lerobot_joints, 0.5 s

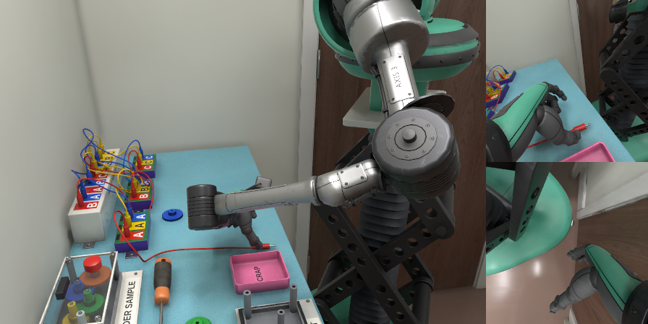R joints -3 21 -69 34 20 -20 51, -21 -270 450, -68 -6 -73, 73 -6 -68, 96, tips 15 -12 123, 21 106 124, 4 106 125, -13 107 122, -28 104 102. L joints -40 45 19 103 -74 78 108, 194 308 836, -29 -39 -87, -51 83 -21, 47, tips 15 -4 123, 15 -90 124, 6 -43 74, -10 -40 66, -21 -39 60. Torso joints 350. Base. Camera -103 953 1319, 40 -81 -42, -90 -43 -3
{"right_j1.pos": -3.1, "right_j2.pos": 21.2, "right_j3.pos": -68.5, "right_j4.pos": 33.9, "right_j5.pos": 20.3, "right_j6.pos": -19.8, "right_j7.pos": 50.8, "right_grip.pos": 100, "right_thumb_x.pos": 15.0, "right_thumb_y.pos": -12.1, "right_thumb_z.pos": 123.1, "right_index_x.pos": 21.1, "right_index_y.pos": 105.7, "right_index_z.pos": 124.2, "right_middle_x.pos": 4.0, "right_middle_y.pos": 106.4, "right_middle_z.pos": 125.3, "right_ring_x.pos": -12.5, "right_ring_y.pos": 106.7, "right_ring_z.pos": 121.6, "right_little_x.pos": -28.2, "right_little_y.pos": 104.4, "right_little_z.pos": 102.2, "left_j1.pos": -39.6, "left_j2.pos": 44.8, "left_j3.pos": 18.8, "left_j4.pos": 102.9, "left_j5.pos": -74.0, "left_j6.pos": 77.9, "left_j7.pos": 107.5, "left_grip.pos": 49, "left_thumb_x.pos": 15.4, "left_thumb_y.pos": -3.9, "left_thumb_z.pos": 123.2, "left_index_x.pos": 15.3, "left_index_y.pos": -89.5, "left_index_z.pos": 124.1, "left_middle_x.pos": 6.4, "left_middle_y.pos": -43.3, "left_middle_z.pos": 73.8, "left_ring_x.pos": -10.0, "left_ring_y.pos": -39.9, "left_ring_z.pos": 65.8, "left_little_x.pos": -21.5, "left_little_y.pos": -38.6, "left_little_z.pos": 59.8, "t1.pos": 349.5, "forward.pos": 0.0, "left.pos": 0.0, "turn_left.pos": 0.0}

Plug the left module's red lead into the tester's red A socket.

{"right_j1.pos": -3.1, "right_j2.pos": 21.2, "right_j3.pos": -68.5, "right_j4.pos": 33.8, "right_j5.pos": 20.3, "right_j6.pos": -19.8, "right_j7.pos": 50.8, "right_grip.pos": 100, "right_thumb_x.pos": 14.9, "right_thumb_y.pos": -12.0, "right_thumb_z.pos": 123.1, "right_index_x.pos": 21.1, "right_index_y.pos": 105.6, "right_index_z.pos": 124.3, "right_middle_x.pos": 3.9, "right_middle_y.pos": 106.3, "right_middle_z.pos": 125.3, "right_ring_x.pos": -12.6, "right_ring_y.pos": 106.7, "right_ring_z.pos": 121.6, "right_little_x.pos": -28.2, "right_little_y.pos": 104.3, "right_little_z.pos": 102.2, "left_j1.pos": -36.8, "left_j2.pos": 44.5, "left_j3.pos": 15.1, "left_j4.pos": 101.7, "left_j5.pos": -75.3, "left_j6.pos": 76.2, "left_j7.pos": 107.7, "left_grip.pos": 50, "left_thumb_x.pos": 15.6, "left_thumb_y.pos": -3.8, "left_thumb_z.pos": 123.1, "left_index_x.pos": 15.2, "left_index_y.pos": -90.1, "left_index_z.pos": 124.0, "left_middle_x.pos": 6.5, "left_middle_y.pos": -43.0, "left_middle_z.pos": 73.1, "left_ring_x.pos": -10.0, "left_ring_y.pos": -39.8, "left_ring_z.pos": 65.7, "left_little_x.pos": -21.2, "left_little_y.pos": -38.6, "left_little_z.pos": 59.9, "t1.pos": 349.5, "forward.pos": 0.0, "left.pos": 0.0, "turn_left.pos": 0.0}
